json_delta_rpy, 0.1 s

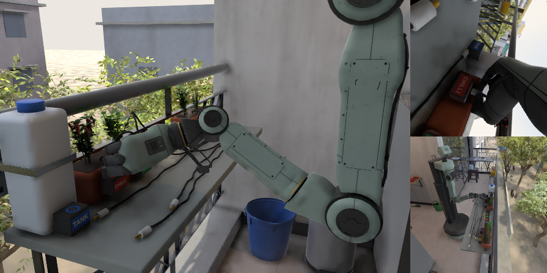R 517 259 84, 90 24 -36, -25 97 0, 0, tips 22 43 128, 25 68 131, 8 54 76, -14 52 67. Base. Camera -155 613 371, 68 -68 -28, -70 -71 0

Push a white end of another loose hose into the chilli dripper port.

{"arm": {"position": {"x": 0.7, "y": 0.8, "z": 2.3}, "thumb": {"thumb_x": -0.8, "thumb_y": -7.0, "thumb_z": 2.0}, "index": {"index_x": -1.5, "index_y": 6.1, "index_z": 3.1}}}
